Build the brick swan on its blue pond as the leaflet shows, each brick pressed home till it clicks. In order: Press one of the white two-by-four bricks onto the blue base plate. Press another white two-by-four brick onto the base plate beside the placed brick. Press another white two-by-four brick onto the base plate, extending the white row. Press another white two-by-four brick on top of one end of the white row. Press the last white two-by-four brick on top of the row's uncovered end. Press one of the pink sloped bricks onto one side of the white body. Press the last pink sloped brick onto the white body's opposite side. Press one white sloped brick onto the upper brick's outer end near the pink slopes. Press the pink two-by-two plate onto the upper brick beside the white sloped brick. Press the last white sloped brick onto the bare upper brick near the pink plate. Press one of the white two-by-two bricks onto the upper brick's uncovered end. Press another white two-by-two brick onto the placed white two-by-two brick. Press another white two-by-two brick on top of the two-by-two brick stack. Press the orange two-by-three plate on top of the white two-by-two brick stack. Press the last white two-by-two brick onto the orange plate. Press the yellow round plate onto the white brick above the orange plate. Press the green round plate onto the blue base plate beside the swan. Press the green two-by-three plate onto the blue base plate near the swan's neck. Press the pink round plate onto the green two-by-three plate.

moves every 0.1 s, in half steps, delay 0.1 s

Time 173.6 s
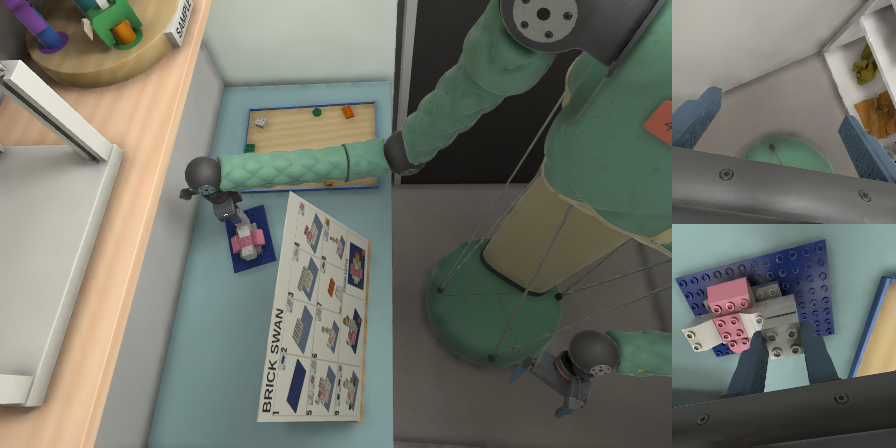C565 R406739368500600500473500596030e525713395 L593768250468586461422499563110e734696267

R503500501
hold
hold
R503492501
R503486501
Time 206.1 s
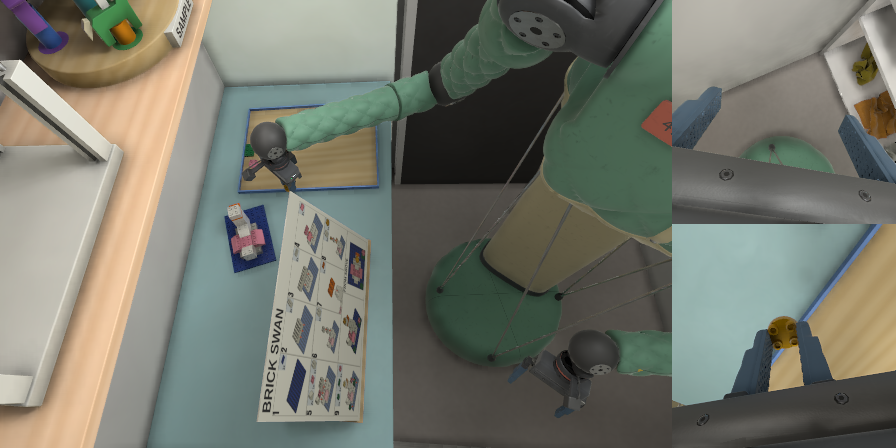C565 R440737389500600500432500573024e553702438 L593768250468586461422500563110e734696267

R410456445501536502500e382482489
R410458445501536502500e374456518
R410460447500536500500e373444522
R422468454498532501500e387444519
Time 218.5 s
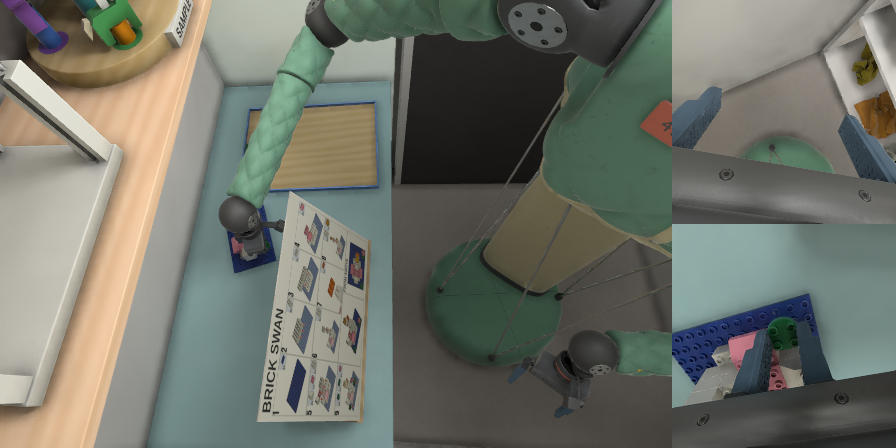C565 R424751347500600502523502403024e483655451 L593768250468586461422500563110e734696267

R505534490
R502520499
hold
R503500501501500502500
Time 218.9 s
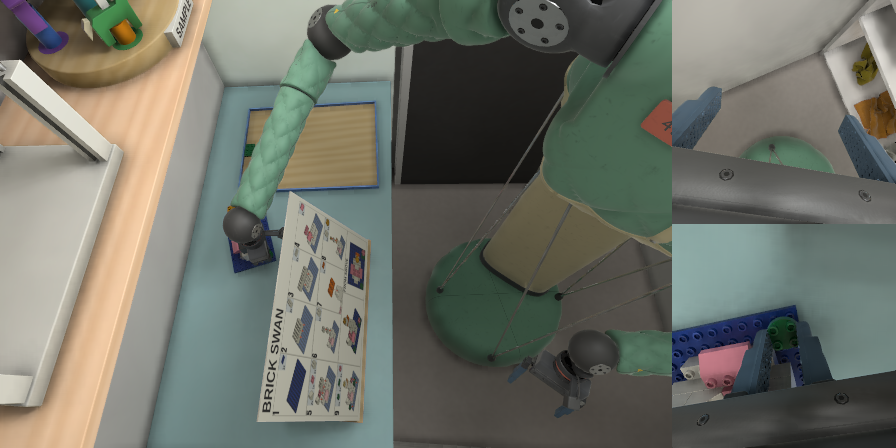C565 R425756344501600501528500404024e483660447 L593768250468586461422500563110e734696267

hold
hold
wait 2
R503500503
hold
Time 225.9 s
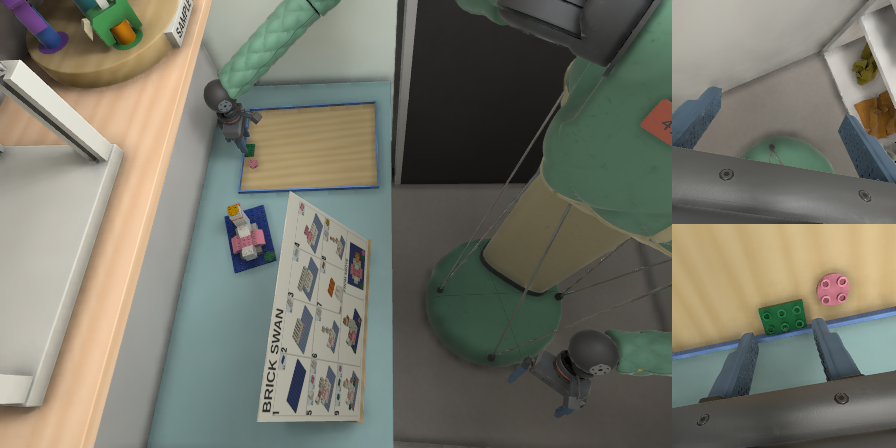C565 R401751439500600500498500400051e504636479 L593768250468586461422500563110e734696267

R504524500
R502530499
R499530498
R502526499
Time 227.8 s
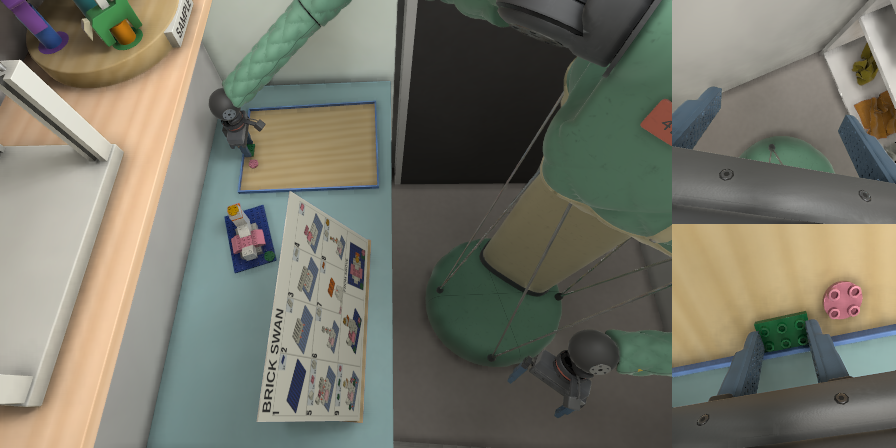C565 R402759439500600500498500400040e503640476 L593768250468586461422500563110e734696267

R502470495
R509468473500496500500
R517474444500492500500
R520480419500488500500
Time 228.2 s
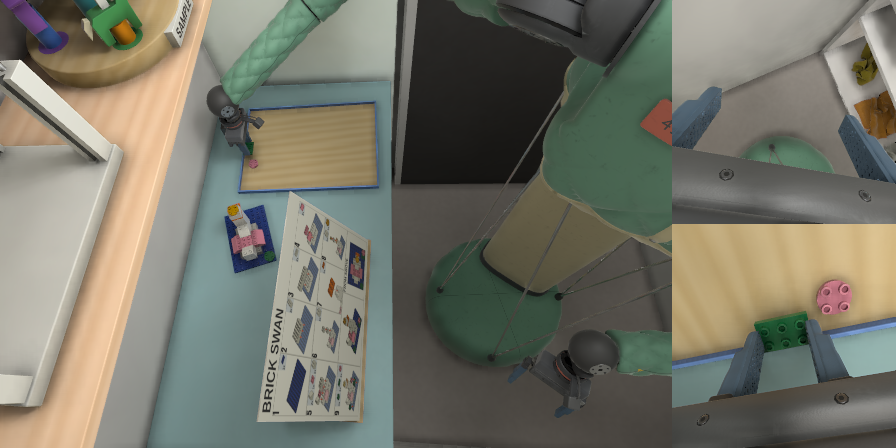C565 R402755437500600500499500400040e503637478 L593768250468586461422500563110e734696267

R522484403500486500500
R524490396500484500500
R527494393500484500500
R525496395499484498500
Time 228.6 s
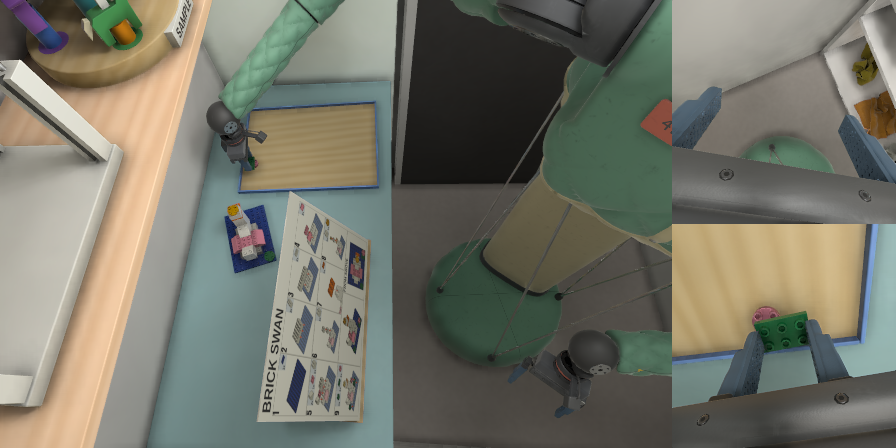C565 R406751418500600500509500400040e499636476 L593768250468586461422500563110e734696267

R524498396499484498500
R525502395498486501500
R525504400498486501500e473522470
R522508414500488500500
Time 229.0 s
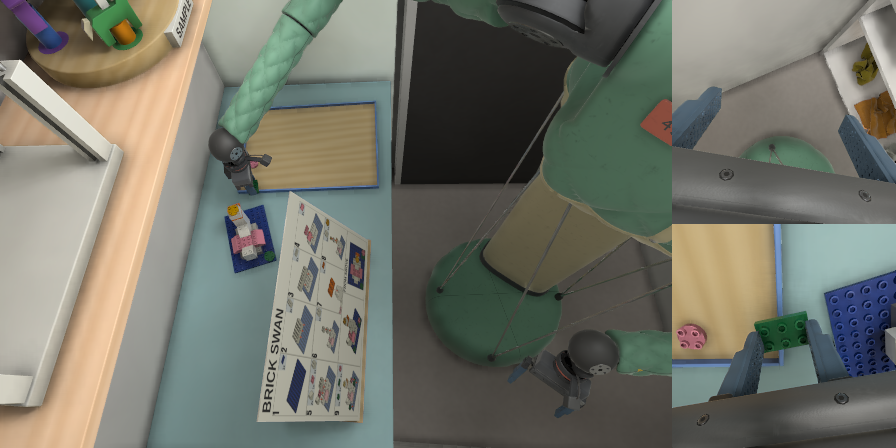C565 R411751396500600500520500402040e492637471 L593768250468586461422500563110e734696267

R516514431500490500500
R512520459
R508524482
R505516496498498501500
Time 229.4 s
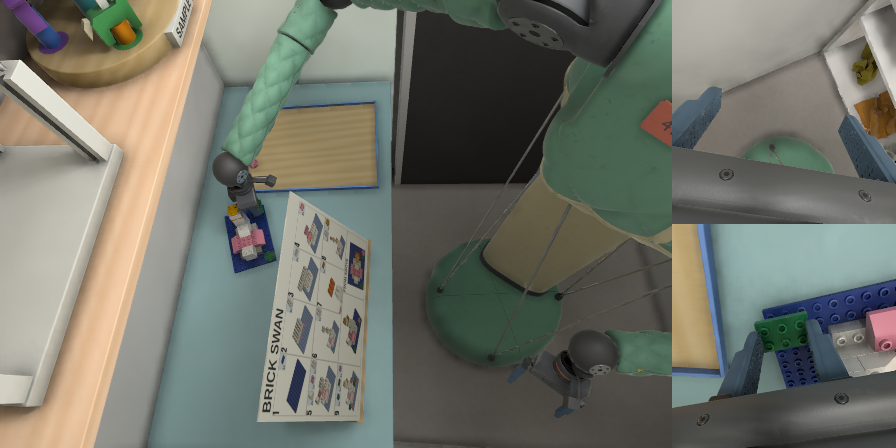C565 R415754382501600501527500404040e488642465 L593768250468586461422500563110e734696267

hold
R501500502500500500500
hold
R503500501
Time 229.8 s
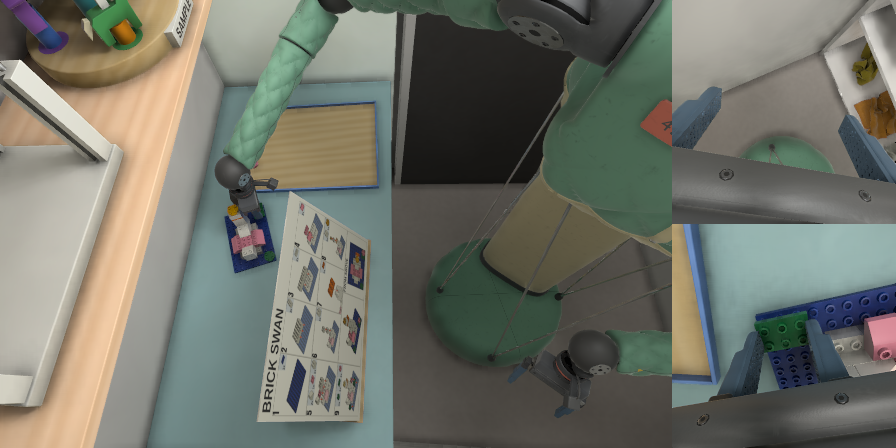C565 R415756381500600500528500404040e488643464 L593768250468586461422500563110e734696267

R503504501
R503510503
R503512503
R503510501
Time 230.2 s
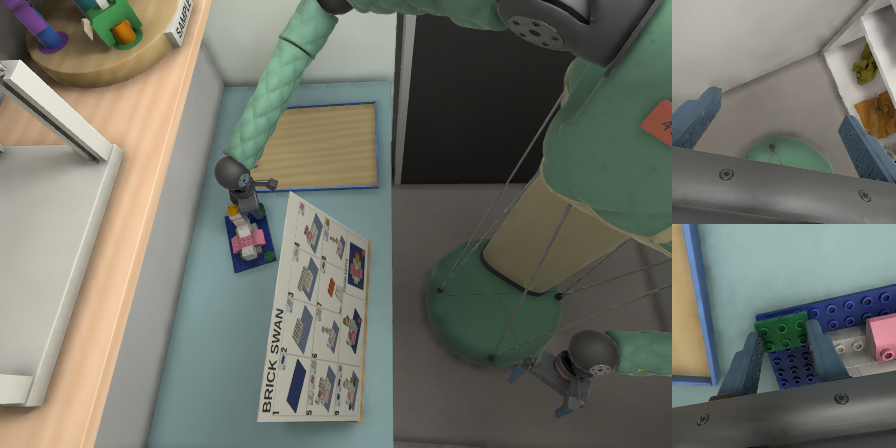C565 R415757381501600500528500404040e488644464 L593768250468586461422500563110e734696267

R502508499
R502512499
R503516501
R503522501
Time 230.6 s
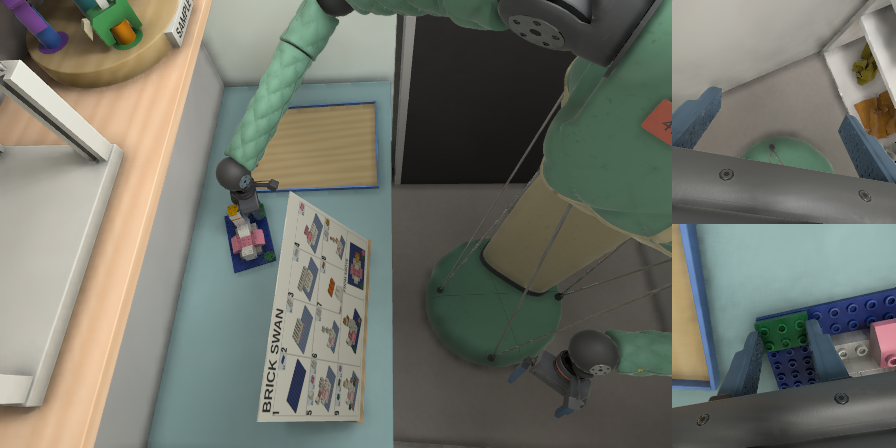C565 R415758381501600500528500404040e488645464 L593768250468586461422500563110e734696267

R503526501
R503524501
R503526501
R503524501
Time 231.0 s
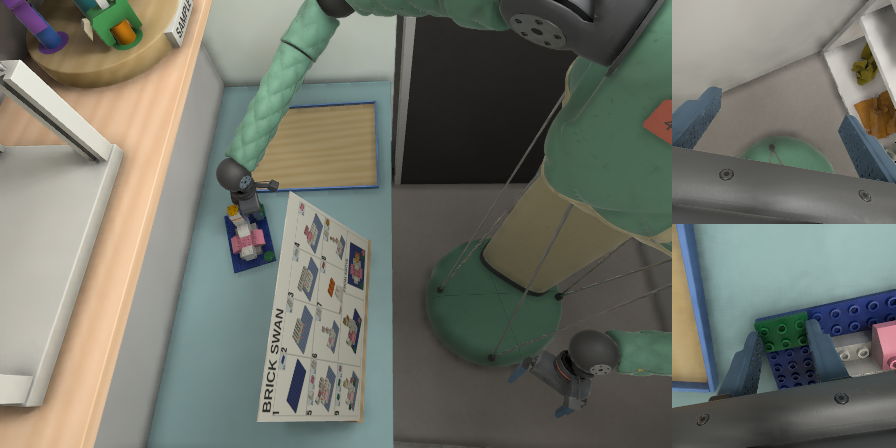C565 R415759381501600500528500404040e488645463 L593768250468586461422499563110e734696267

R503516501
R503506501
R503498501
R503492501e503500503
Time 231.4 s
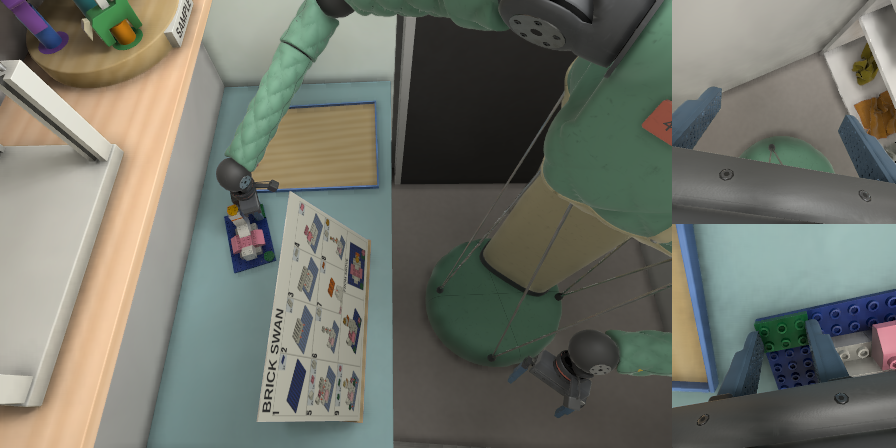C565 R415759381501600500528500404040e488645463 L593768250468586461422500563110e734696267

hold
hold
hold
hold
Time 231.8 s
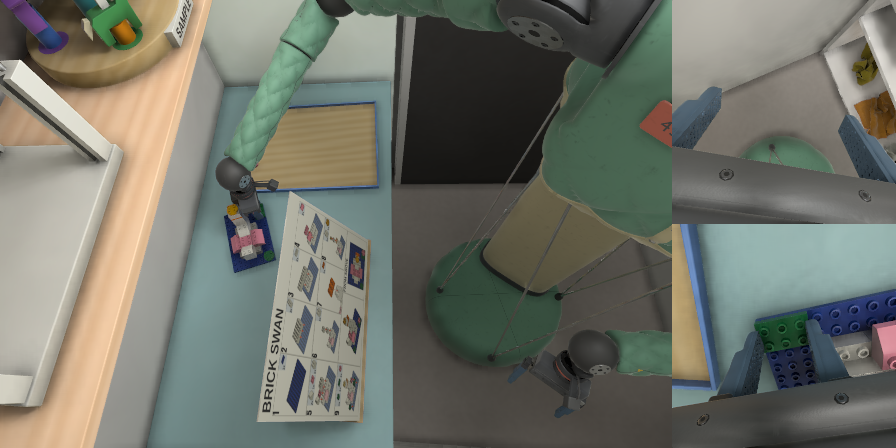C565 R415758381501600501528500404040e488645464 L593768250468586461422500563110e734696267

R502502499
R502506499498500501510
R502506499
hold
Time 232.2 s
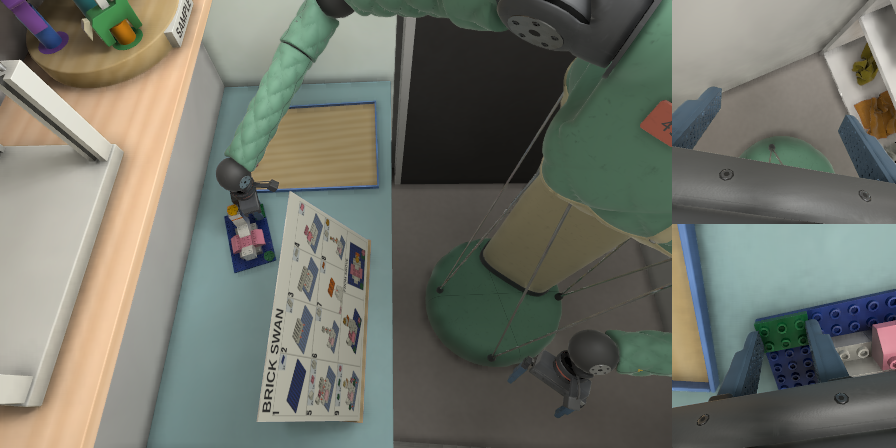C565 R415759381501600500528500404042e489645464 L593768250468586461422500563110e734696267

hold
R503498501
R503486501
R501472504
R500464522500504500500
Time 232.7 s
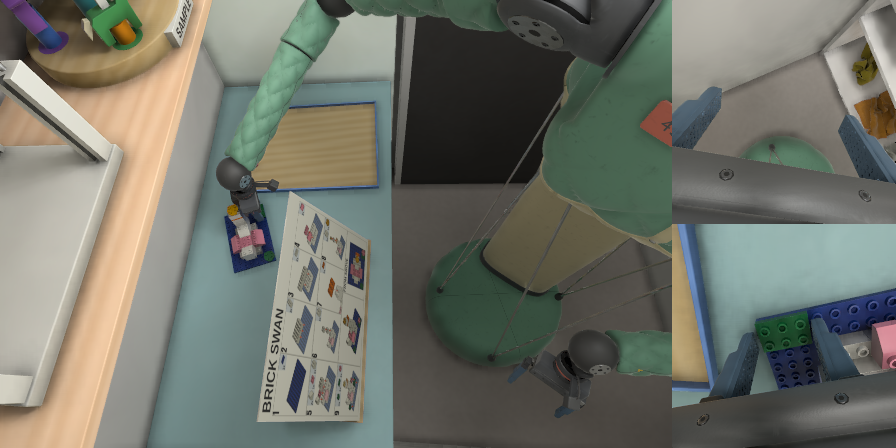C565 R415758381501600500527500404050e489645464 L593768250468586461422500563110e734696267

R494464545500510500500
R489472571500516500500
R485480588500520500485e532482532
R484486596502524499500e541490533
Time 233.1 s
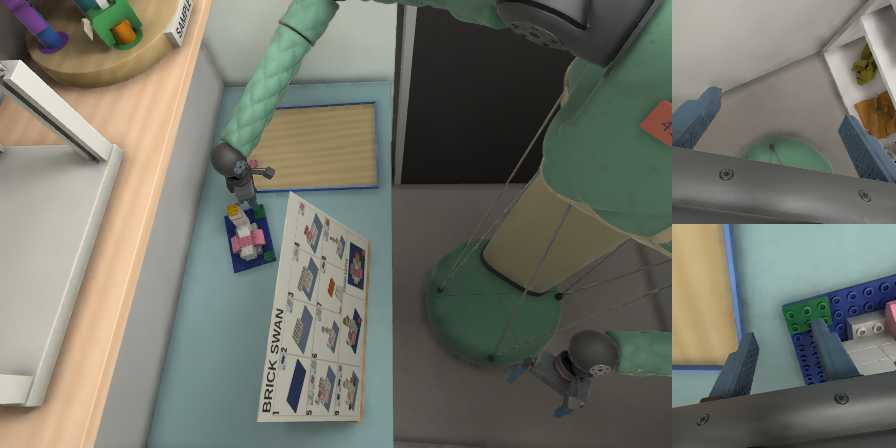C565 R413751390501600500521499402050e490638469 L593768250468586461422500563110e734696267

R483488599503524501500
R481492600501522502500
R483496595500522500500
R487502581500520500500
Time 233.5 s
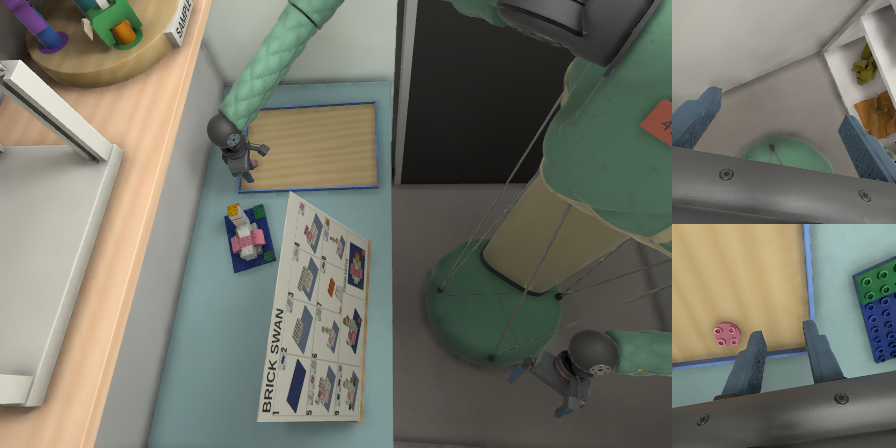C565 R409748410500600500505500400035e499636476 L593768250468586461422500563110e734696267

R488506567503516501500
R494512545501510502500
R498514522500504500500
R501512508500502500500
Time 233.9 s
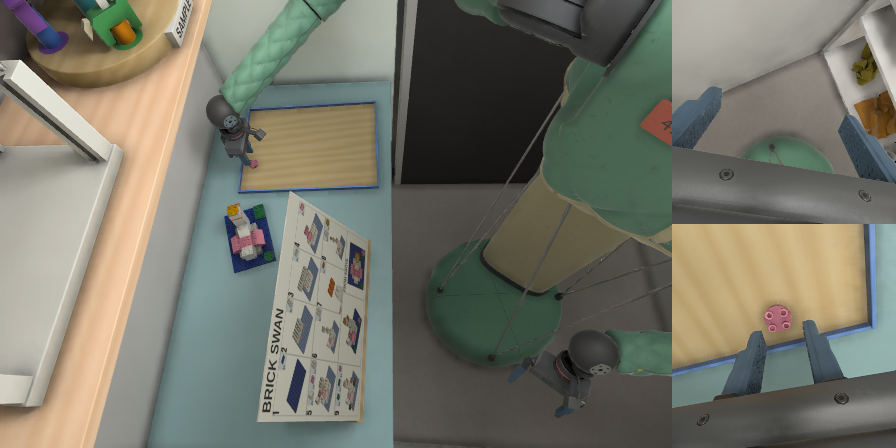C565 R406749424500600500493500400035e503636478 L593768250468586461422500563110e734696267

hold
R502502499
hold
R502502499
R502510499500502500500
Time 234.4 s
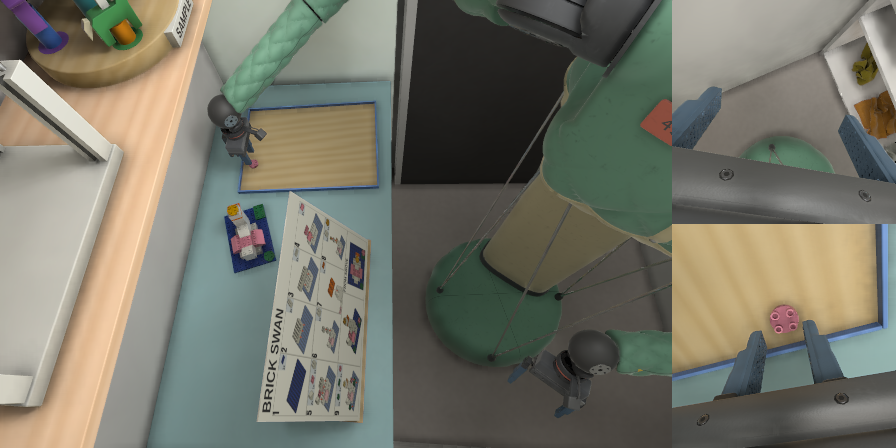C565 R406751426500600500492500400035e504637478 L593768250468586461422500563110e734696267

R502522499
R502530499
R503532501
R501526502501502502500
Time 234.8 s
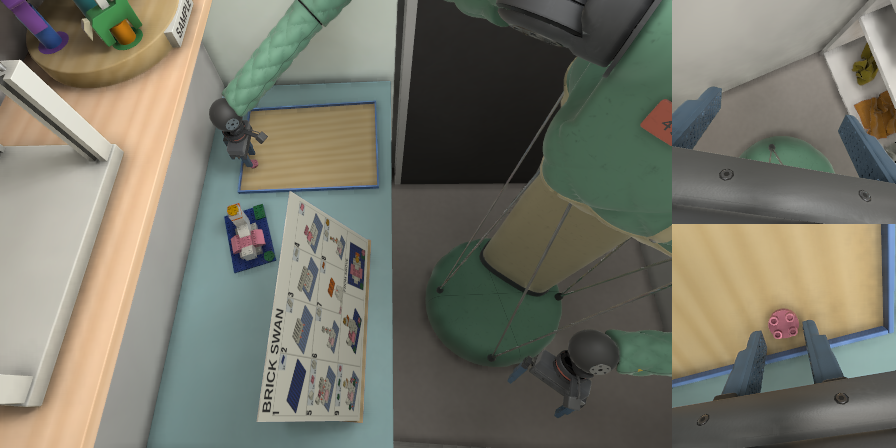C565 R406755426501600500491500400035e503639477 L593768250468586461422500563110e734696267

R503520501
R502510499
R502504499
hold
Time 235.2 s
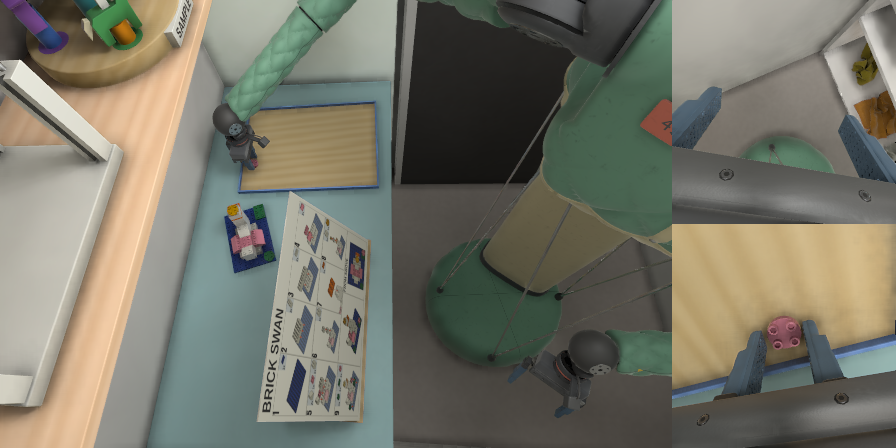C565 R406759426500600500490500400035e503641475 L593768250468586461422500563110e734696267

R503500501500500500465
hold
R502500499
hold
hold
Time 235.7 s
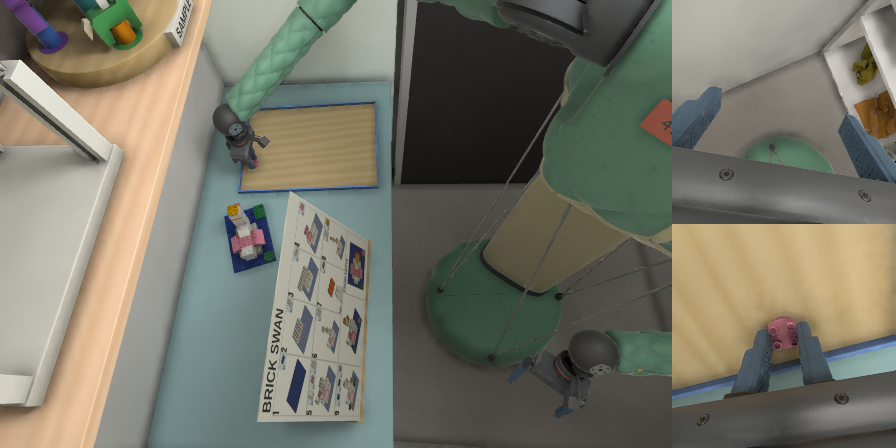C565 R406759426500600500490500400024e503642475 L593768250468586461422500563110e734696267

hold
R503486501
R503472497500498500500
R506468476500494500500
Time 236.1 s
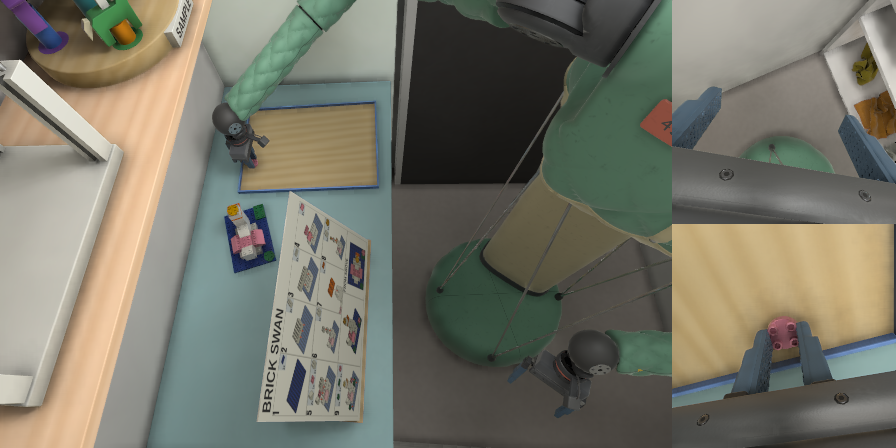C565 R406758426500600500490500400024e503641476 L593768250468586461422500563110e734696267

R511470451500488500500
R515478430500482500500
R518482414500478500500
R520488404500476500500
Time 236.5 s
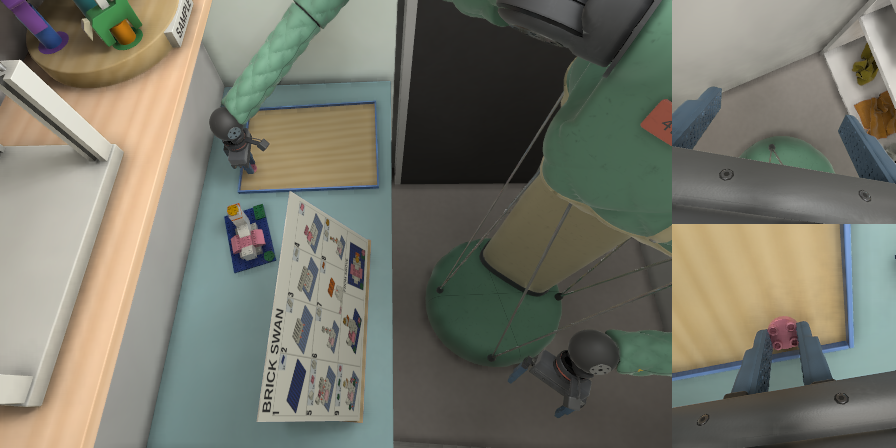C565 R408752414500600500501500400024e501638476 L593768250468586461422500563110e734696267

R522490403499476498500
R519494402500476500500
R520498408500478500500
R518504420500480500500e471514471
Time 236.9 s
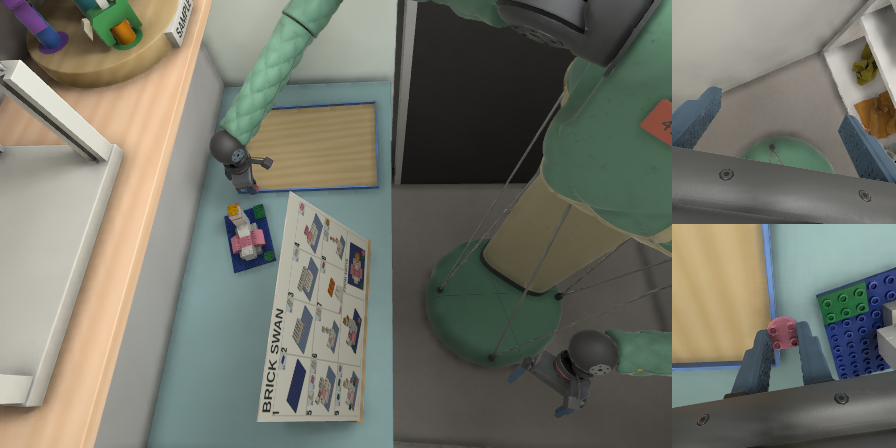C565 R412751394500600501518501402024e493637472 L593768250468586461422500563110e734696267

R514512438497484499500
R509518462498490501500
R505520485
R504514499
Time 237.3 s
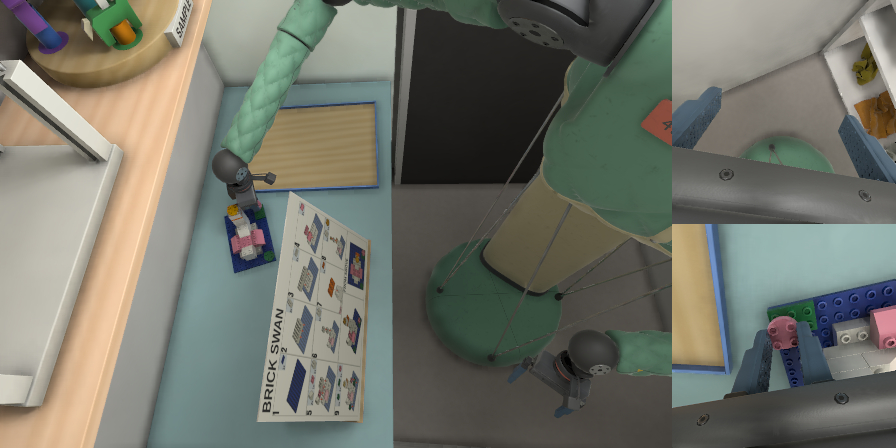C565 R414753383500600500527500404024e488640466 L593768250468586461422500563110e734696267

R503506501500500500500
hold
hold
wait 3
R503500503
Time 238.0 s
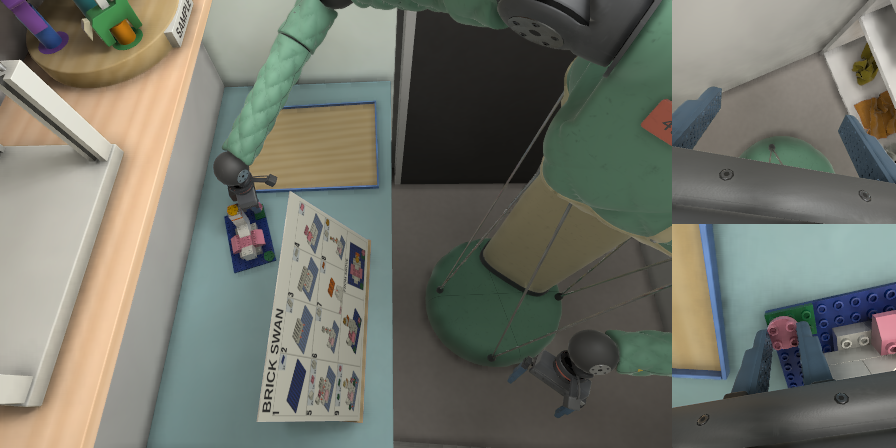C565 R414755383500600500527500404024e488641466 L593768250468586461422500563110e734696267

hold
hold
hold
R500504500
R500510500
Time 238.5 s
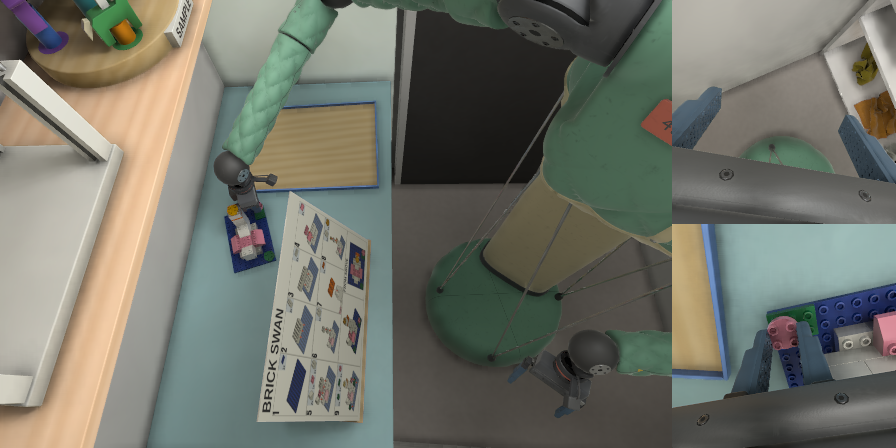C565 R414755383500600500527500404024e488641466 L593768250468586461422500563110e734696267

R502512499
R502510499
R502508499
R502512499
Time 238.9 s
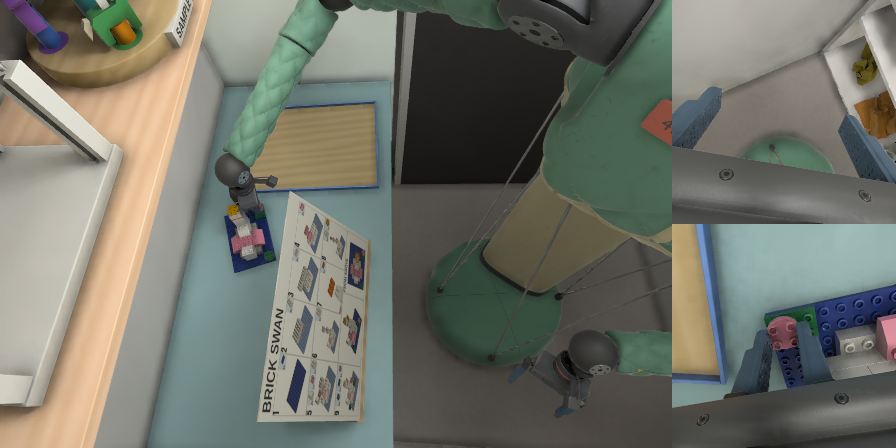C565 R414757383500600500527500404024e488642465 L593768250468586461422500563110e734696267

R503516501
R503518501
R503520501
R503526501
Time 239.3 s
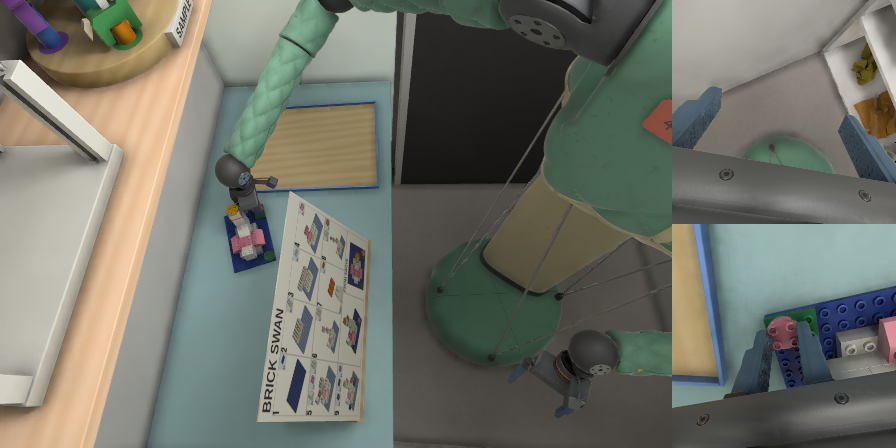C565 R414757383500600501527500404024e488643464 L593768250468586461422500563110e734696267

hold
hold
R503516501
R503506501
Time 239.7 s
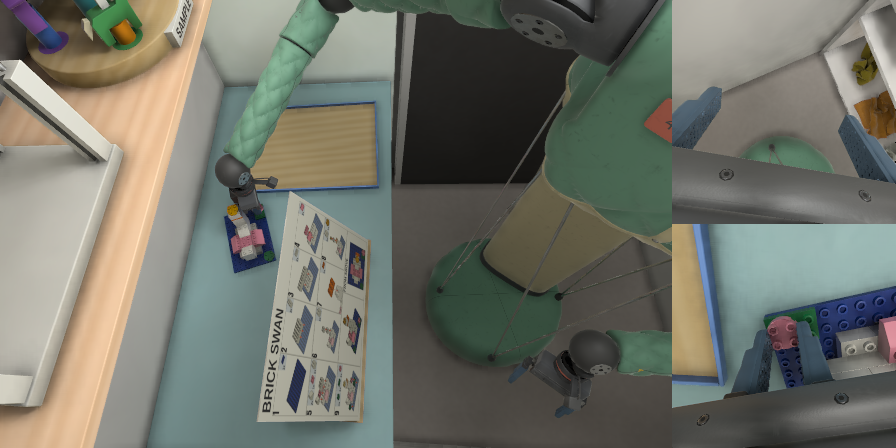C565 R414757383500600501527501404024e488643464 L593768250468586461422499563110e734696267

R503500501
R503494501
R502492499
hold
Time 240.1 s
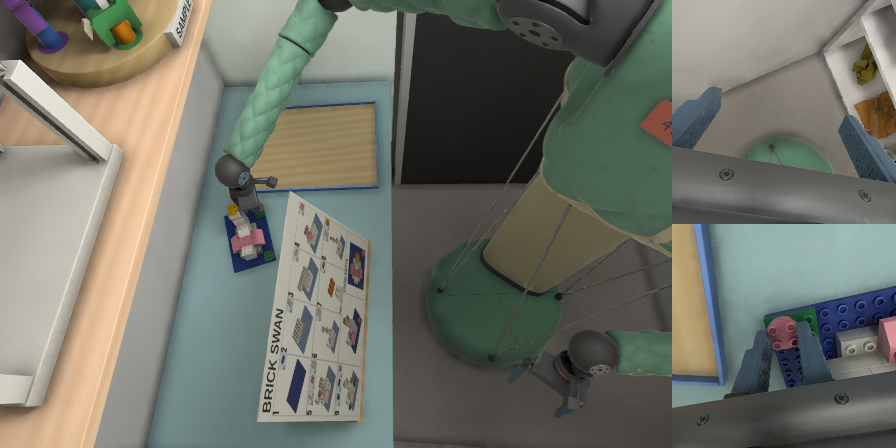C565 R414757383500600501527501404024e488642465 L593768250468586461422500563110e734696267

hold
hold
R503504501
R503508501498500501510
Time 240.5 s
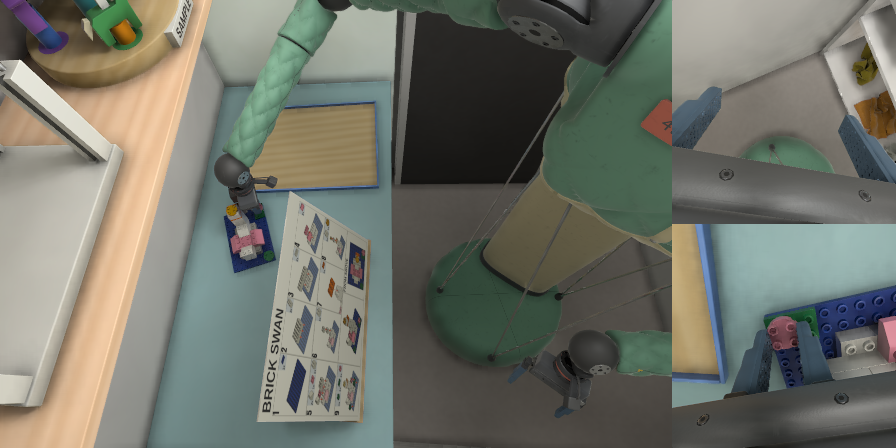C565 R414757383500600501527501404024e488642465 L593768250468586461422500563110e734696267

hold
R502502499500500500500
hold
R502498499
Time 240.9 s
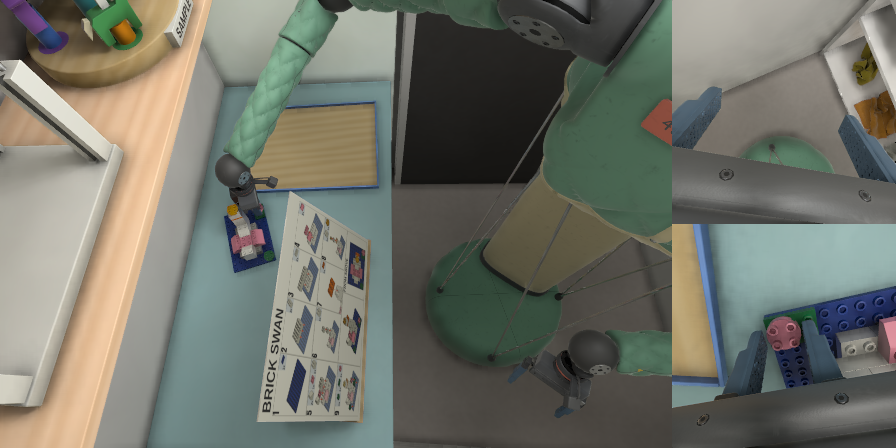C565 R414758383500600500527500404034e488642465 L593768250468586461422500563110e734696267

R503484501
R503466501e500482511
R503444501e498468518
R503430501e497458520
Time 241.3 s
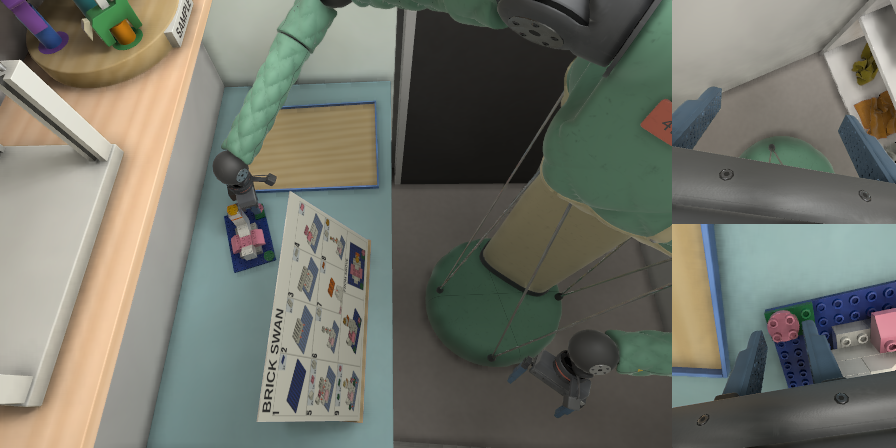C565 R414753383500600500527500404034e488640466 L593768250468586461422500563110e734696267

R494412496e492450518
R484398493500500500540e491452516
R477396490500500500540e489460511
R471396488500500500540e487464505
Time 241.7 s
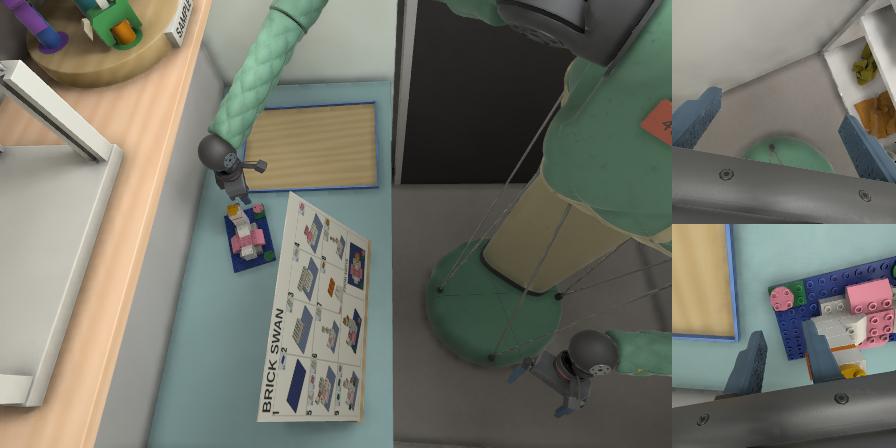C565 R412734382500600500527500404034e487631470 L593768250468586461422500563110e734696267

R469398486500500500540e487472501
R467402487500500500540
R470412488500500500532
R477430490
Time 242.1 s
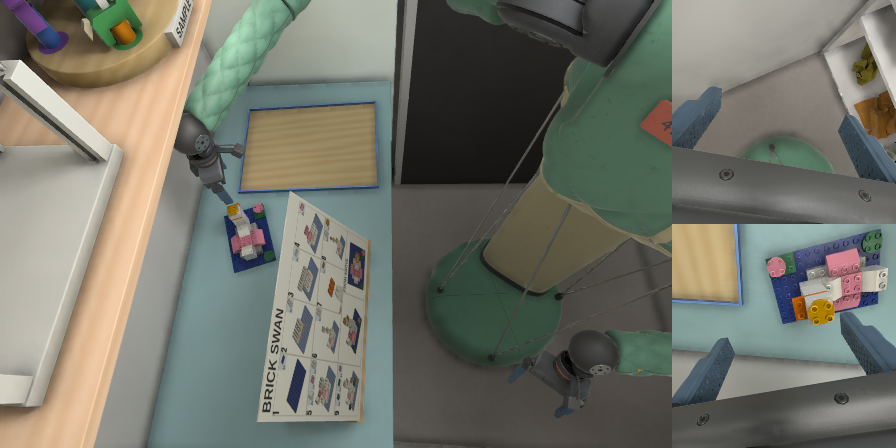C565 R405713380500600500527500404109e485625471 L593768250468586461422500563110e734696267

R484450493
R490464495
R496482500
hold
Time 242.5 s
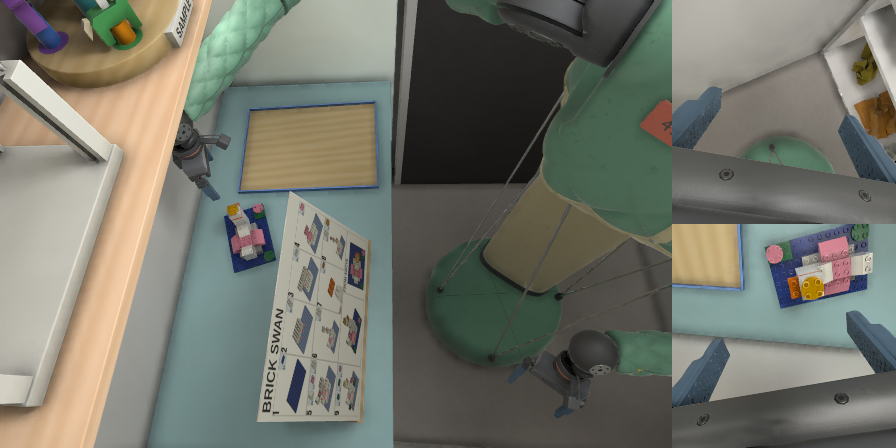C565 R401703378500600500527500404110e483623470 L593768250468586461422500563110e734696267

hold
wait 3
R504500499
hold
hold
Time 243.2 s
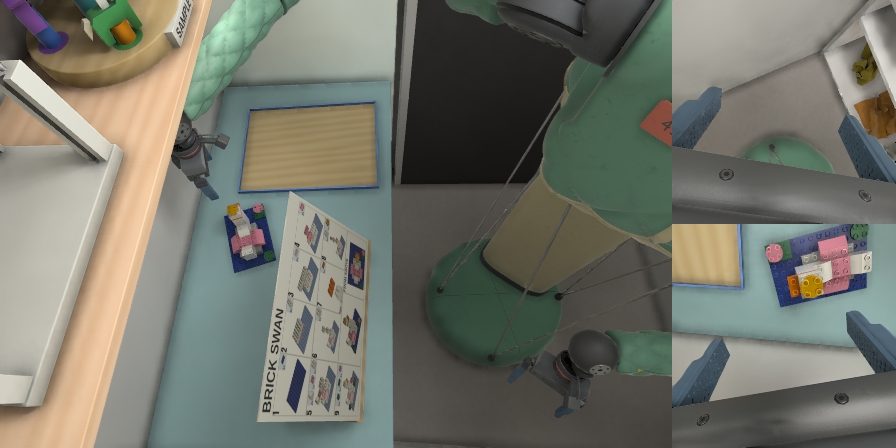C565 R401703378500600500527500404110e483622470 L593768250468586461422500563110e734696267

hold
hold
hold
hold
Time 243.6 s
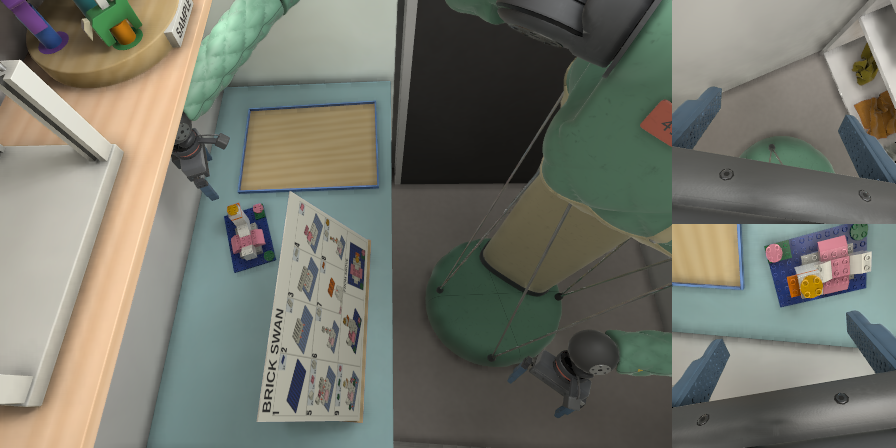C565 R401702378500600500527500404110e483622470 L593768250468586461422500563110e734696267

hold
hold
hold
hold
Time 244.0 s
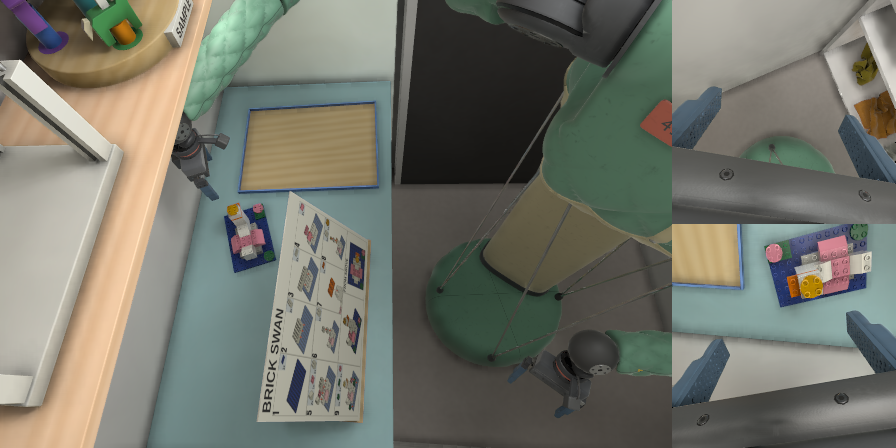C565 R401702378500600500527500404110e483622470 L593768250468586461422500563110e734696267

done
